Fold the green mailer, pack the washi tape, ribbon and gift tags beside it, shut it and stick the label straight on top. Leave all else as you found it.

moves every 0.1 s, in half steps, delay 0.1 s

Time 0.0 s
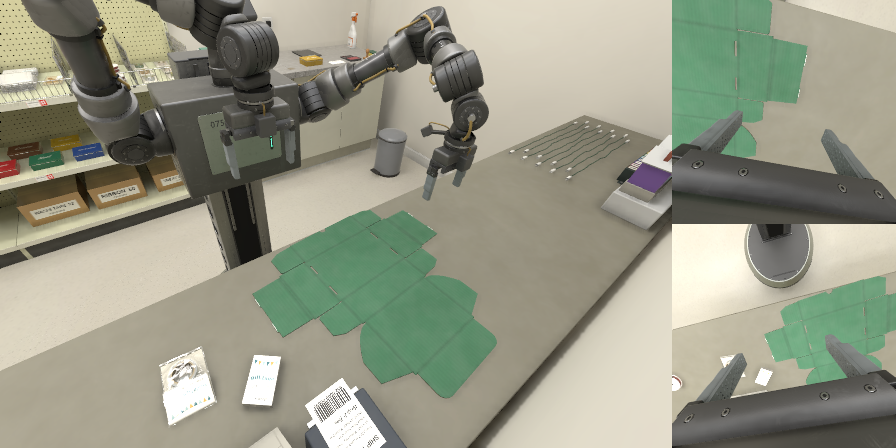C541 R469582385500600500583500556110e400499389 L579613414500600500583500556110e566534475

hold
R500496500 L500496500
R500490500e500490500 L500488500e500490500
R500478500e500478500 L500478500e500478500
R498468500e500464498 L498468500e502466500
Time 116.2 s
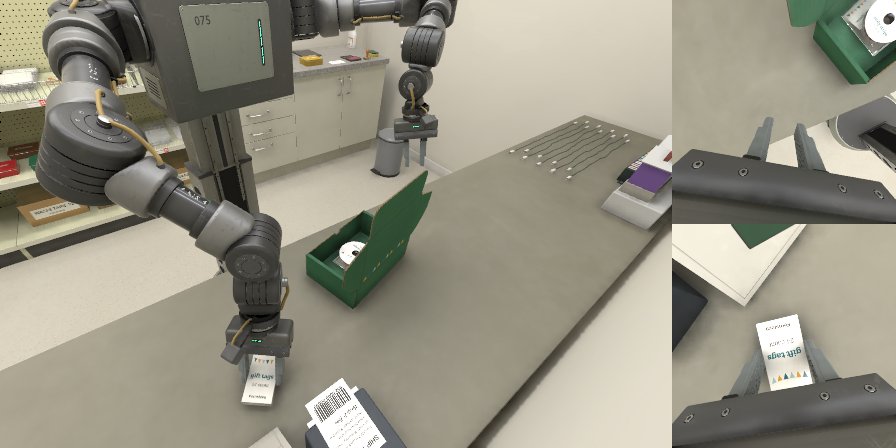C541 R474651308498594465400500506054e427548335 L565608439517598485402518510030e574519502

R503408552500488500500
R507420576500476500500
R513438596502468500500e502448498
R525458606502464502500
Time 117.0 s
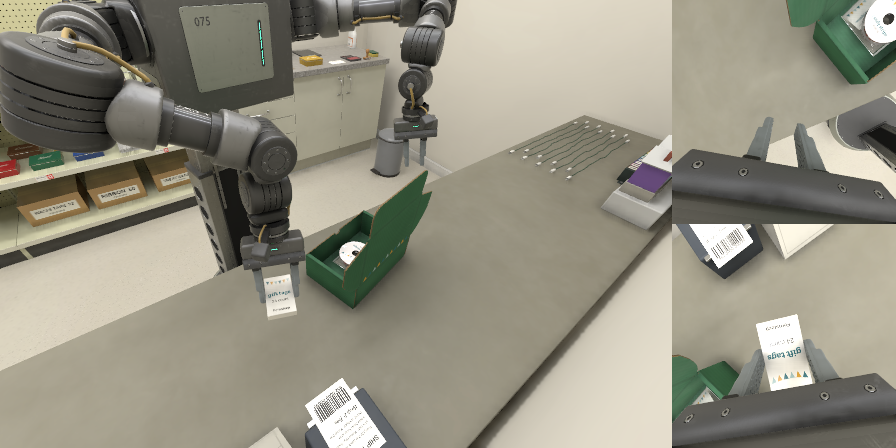C541 R482626339510594466404500472054e431530336 L565608439517598485402518510030e574520502

R575500593502468500500e575502547
R577502591502468500500e573502551
R581502591500468500500e573502559
R579502591500468500500
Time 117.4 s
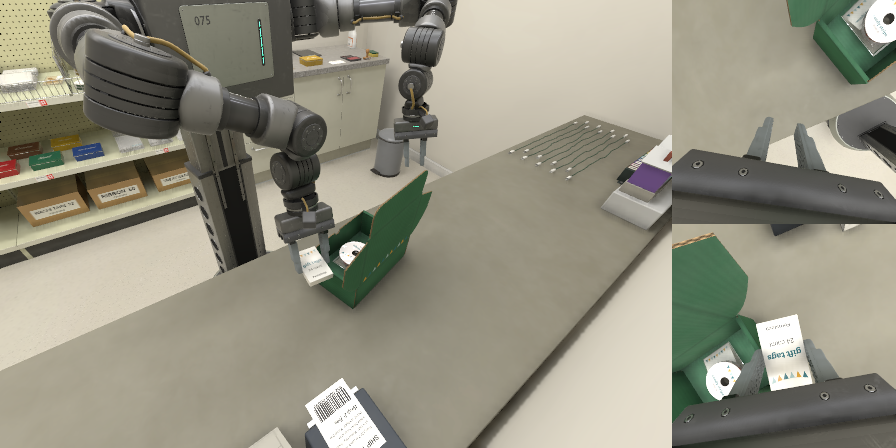C541 R498626359517594470414500450054e446530346 L565608439517598485402518510030e574519502

R577502589500470500500
R575502587500470500500
R569502579500472498500
R551502559502478498500
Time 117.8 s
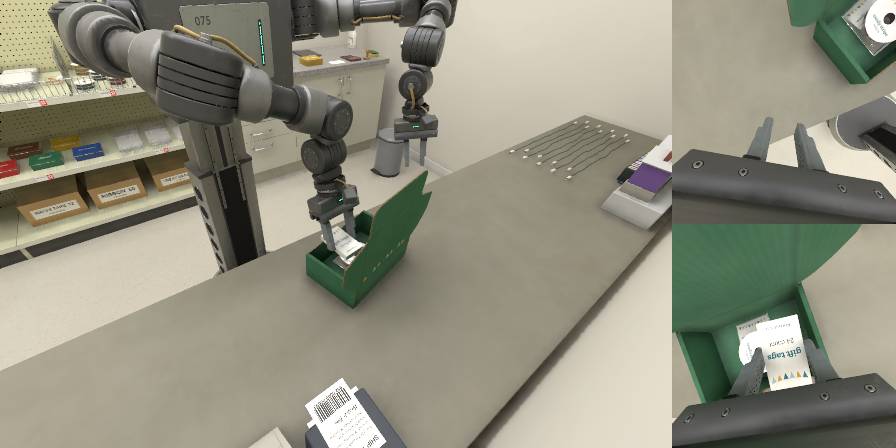C541 R516626380524594475429499430054e462532362 L565608439517598485402518510030e574520502

R532500538502486500500
R516500518500494500500
hold
hold
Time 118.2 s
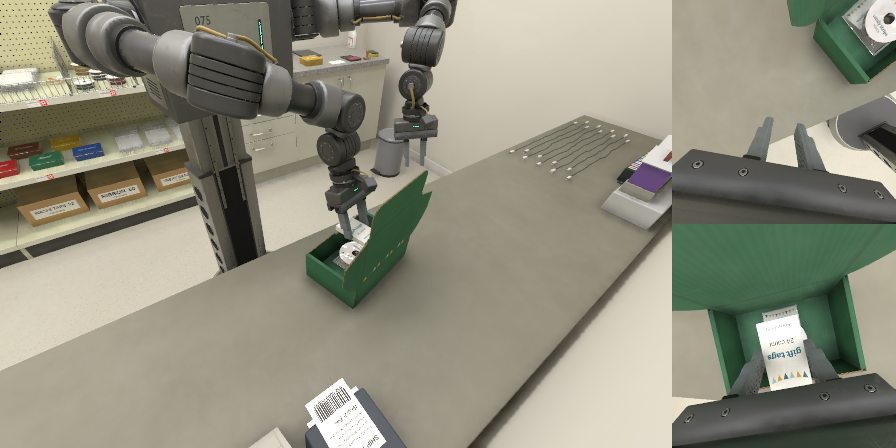C541 R522626387526594478435500424054e465533366 L565608439517598485402518510030e574520502

hold
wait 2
R498498498
hold
hold
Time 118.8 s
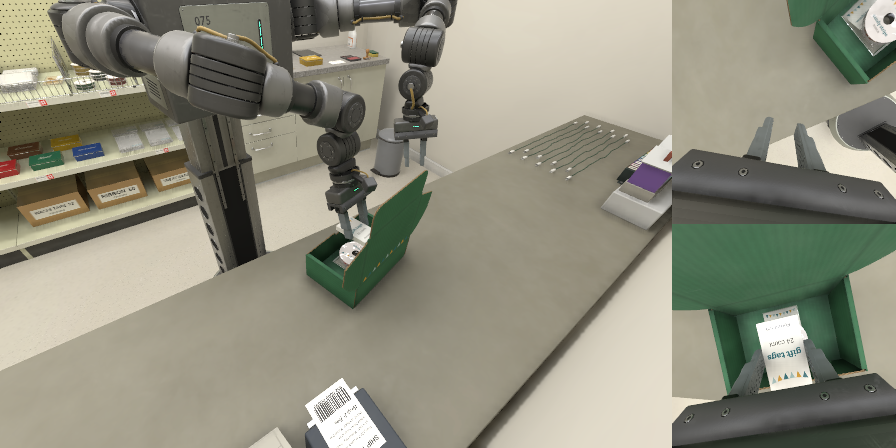C541 R522626387526594477435500424054e465533366 L565608439517598485402518510030e574520502

hold
R502512500
R502530498
R504556496
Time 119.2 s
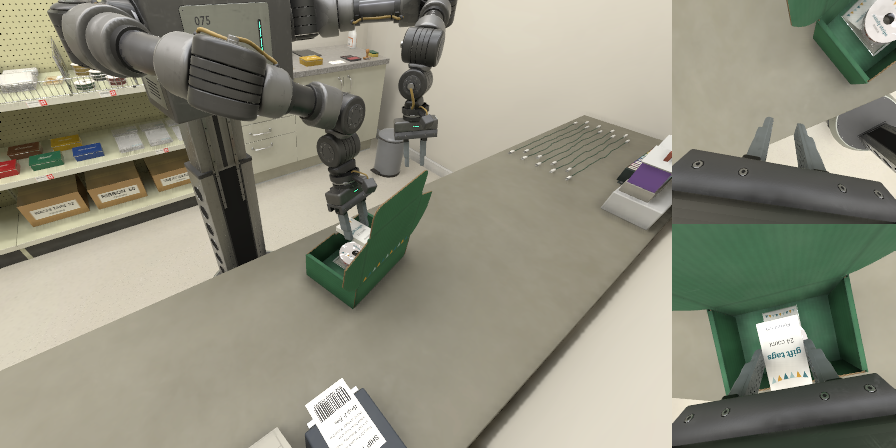C541 R522628387526594478435500424054e465534366 L565608439517598485402518510030e574520502

R506574492
R506568494e504546514
R502552496e502532510
R502530500
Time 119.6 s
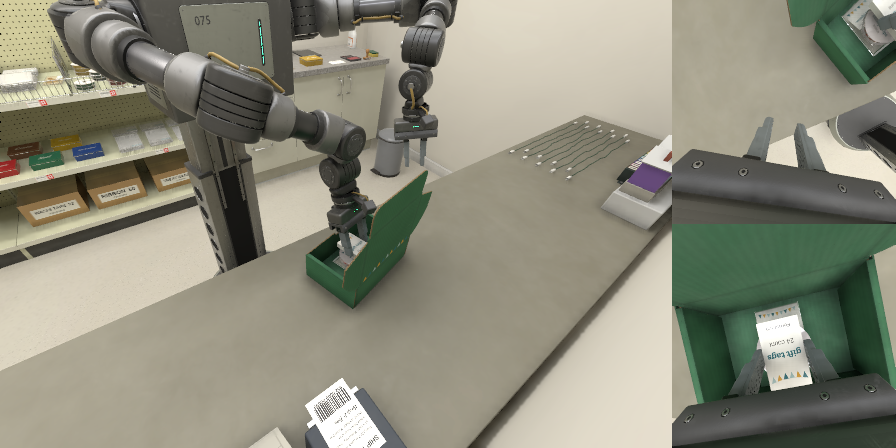C541 R523641385526594477435500424054e465543368 L565608439517598485402518510030e574519502

R500516500500500500515
R500504500
hold
hold
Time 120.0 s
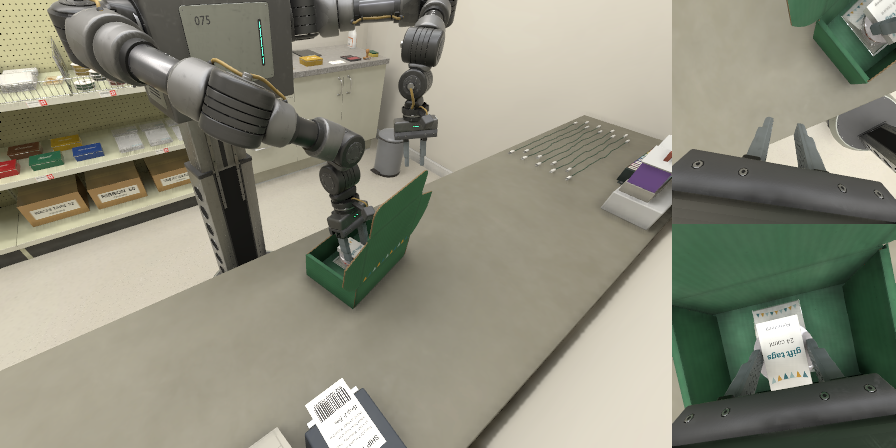C541 R523645385526594477435500424068e465546369 L565608439517598485402518510030e574519502

R498498500
R498482502
R496460502 L498498498
R492426502 L492492486498504502500
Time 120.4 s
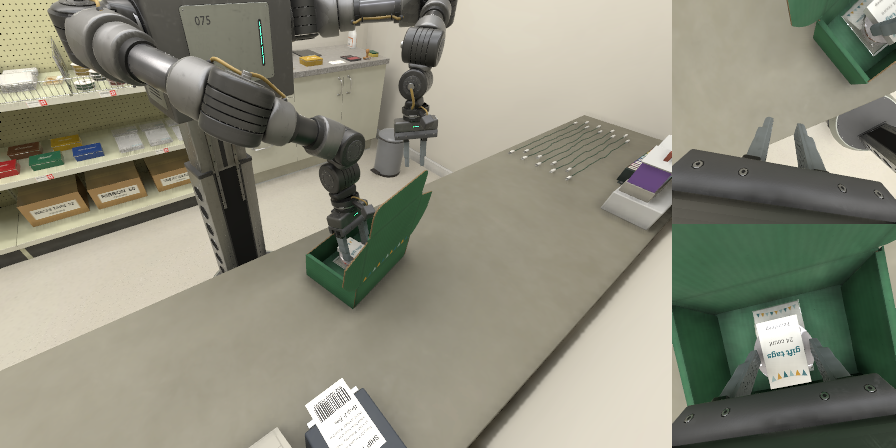C541 R523642385526594477435500424069e465545369 L565608439517598485402518510030e574520502

R486402498500496500492 L486482468498508504500
R474400476500476504500 L475468438498516510500
R459414448498452508484 L467456412498524514500
R447428427498436510500e423420419 L475454394498534516500
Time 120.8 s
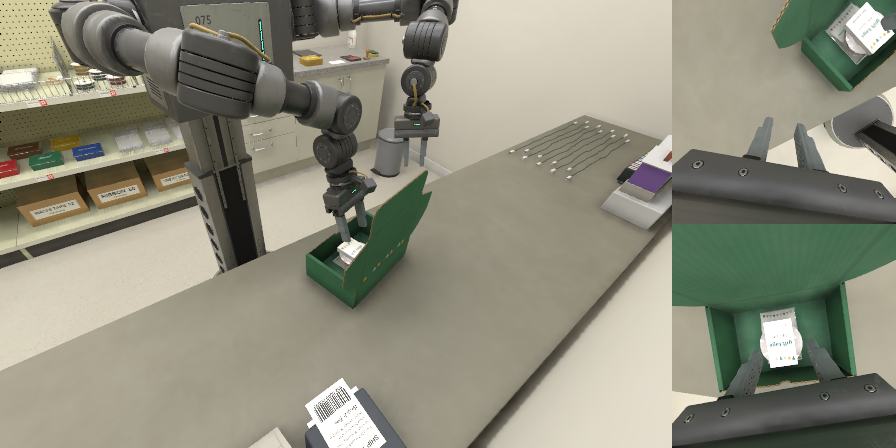C541 R519624383527594480444498417055e462532362 L561604431510598483402513518030e573518498

R443438417498432512491 L493460392498544518500
R441438415498430512500 L519472404498554516500e479482432
R443438419498428512491 L537482420498558514500
R449442423496428512500 L537490446498546508500
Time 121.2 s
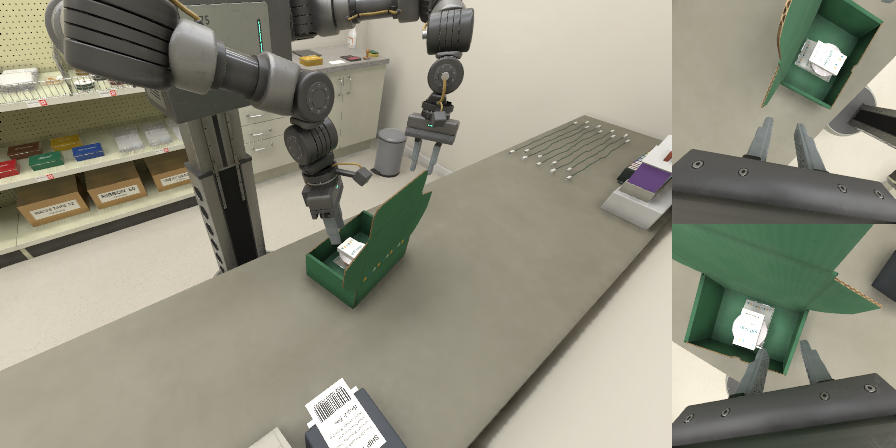C541 R508610366526596491490494401037e445517346 L562597409492598482413502549030e570514484

R457446425496430512495 L526494466498530504500
R475450426500430510500 L514496484498516502500
R497458432504430508500
R533468440506430504500
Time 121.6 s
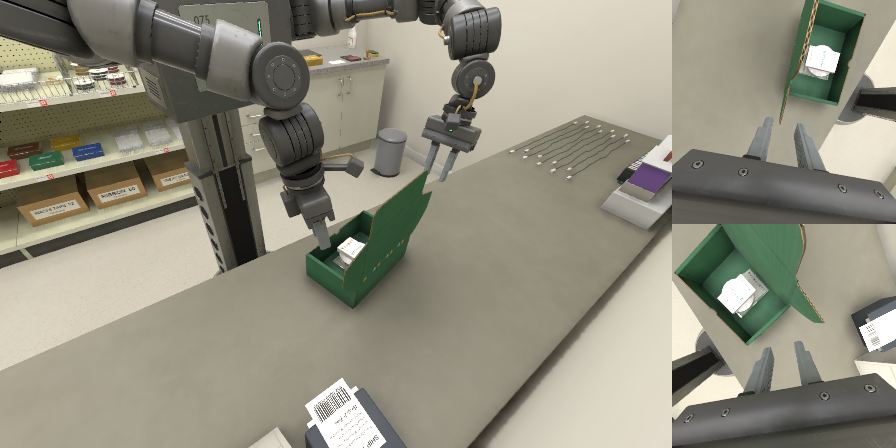C541 R500599350521598503540494409030e431507339 L566595403485597483424500565030e566513474

R559480451508436502500
R560488465508450502500
R542494480506468500500
R520498492502484500500
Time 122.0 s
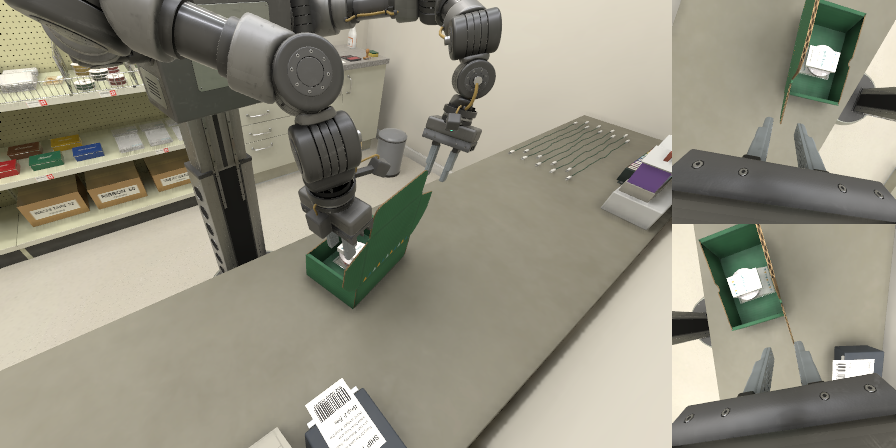C541 R511595341515598516573500432030e439506345 L567595403485597483424500565030e566513474

hold
hold
hold
hold
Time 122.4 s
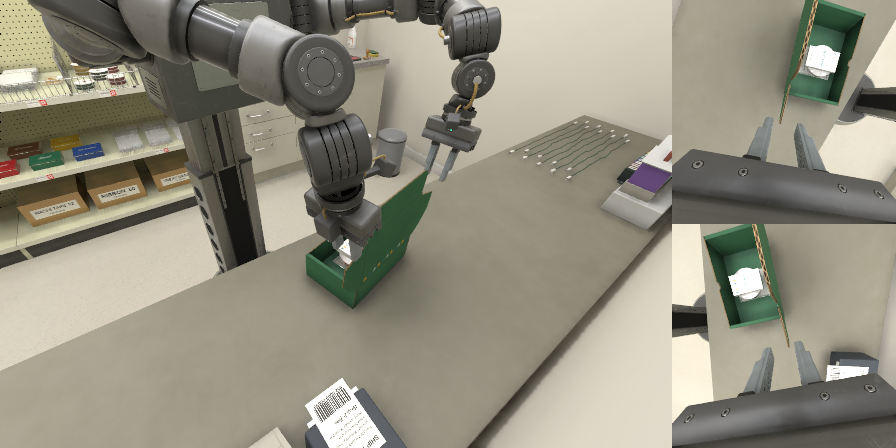C541 R512595340515597517576500435030e443507347 L566595403486597483424500565030e566513474

R502500500
hold
R500500500 L500500502
hold
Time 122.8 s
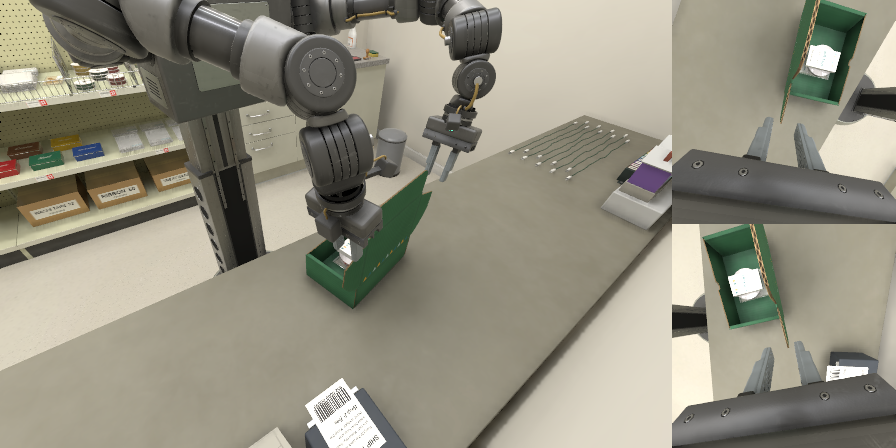C541 R512595340514598517576500435030e443507347 L567595403485597483424500565030e566513474

hold
L500502500
hold
hold
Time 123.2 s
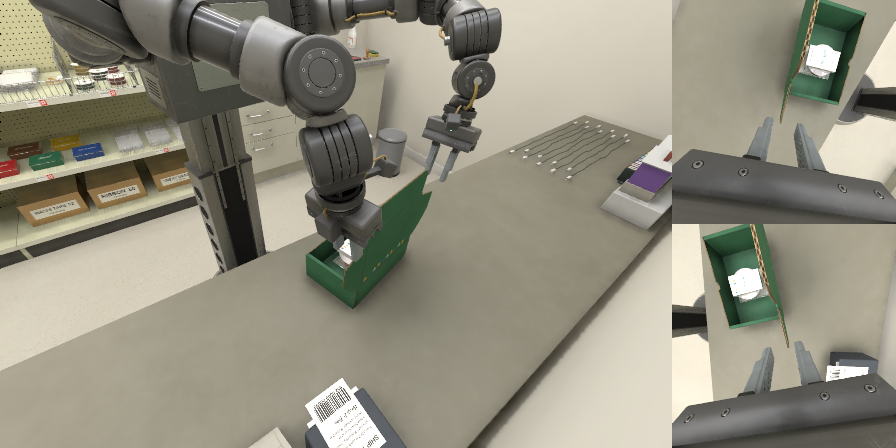C541 R512595340515597517576500435030e443507347 L567596403485597483424500565030e566513475

R500506502 L498504498
R502514504 L496514498
R506528506 L496528496
R508540506 L494540492
